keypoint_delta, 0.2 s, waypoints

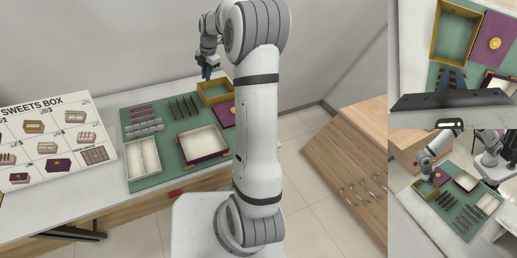R 58 484 664, 0 100 -1, 64 0 -76, 15. Camera 651, 0 80 59, 100 0 0

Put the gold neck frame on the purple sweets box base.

R543543591509500509490500497
